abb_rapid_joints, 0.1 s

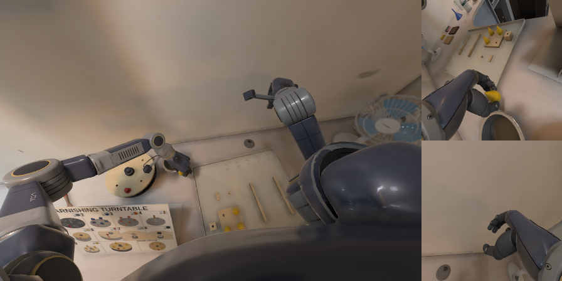R joints 74 46 -65 135 7 -100 44, 433 -366 422, 35 -24 -91, 74 -52 42, 36, tips 15 21 124, 23 72 125, 7 72 125, -10 40 66, -22 39 59. L joints 26 65 -110 74 103 -60 -87, 387 44 101, 8 9 -99, 63 77 12, 22, tips 15 -28 124, 24 -65 126, 6 -65 125, -10 -43 56, -22 -42 51. Torso joints 689. Base. Head -17 57. Camera 100 -22 787, 52 -16 -84, -30 -95 0
T_ROB_R: MoveAbsJ [74.3,46.1,-64.8,134.7,6.7,-99.8,44.0], vmax, fine, tool0;
T_ROB_R: g_MoveTo 35.7;
T_ROB_R: Set_thumb [15.1,21.4,124.1];
T_ROB_R: Set_index [23.4,71.9,125.3];
T_ROB_R: Set_middle [6.5,72.3,125.3];
T_ROB_R: Set_ring [-9.9,40.2,65.8];
T_ROB_R: Set_little [-21.5,39.0,59.2];
T_ROB_L: MoveAbsJ [25.7,65.2,-110.3,74.4,102.7,-59.6,-87.2], vmax, fine, tool0;
T_ROB_L: g_MoveTo 21.9;
T_ROB_L: Set_thumb [15.0,-28.0,124.1];
T_ROB_L: Set_index [24.1,-65.1,125.6];
T_ROB_L: Set_middle [5.6,-64.7,124.8];
T_ROB_L: Set_ring [-10.2,-42.8,55.9];
T_ROB_L: Set_little [-21.7,-41.5,51.0];
Set_torso [689.1];
Set_base [0.0,0.0,0.0];
Set_head [-17.5,57.1];

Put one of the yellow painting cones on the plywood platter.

T_ROB_R: MoveAbsJ [74.3,46.2,-64.7,134.7,6.8,-99.9,44.0], vmax, fine, tool0;
T_ROB_R: Set_thumb [14.7,20.9,124.2];
T_ROB_R: Set_middle [7.3,72.3,125.2];
T_ROB_R: Set_ring [-9.9,40.3,65.1];
T_ROB_R: Set_little [-21.3,38.9,59.2];
T_ROB_L: MoveAbsJ [30.0,66.7,-109.0,69.7,104.5,-60.7,-88.4], vmax, fine, tool0;
T_ROB_L: g_MoveTo 7.5;
T_ROB_L: Set_thumb [17.1,-49.8,117.1];
T_ROB_L: Set_index [22.2,-52.7,121.9];
T_ROB_L: Set_middle [5.5,-55.6,121.4];
T_ROB_L: Set_ring [-10.4,-42.8,55.9];
T_ROB_L: Set_little [-21.2,-41.3,51.2];
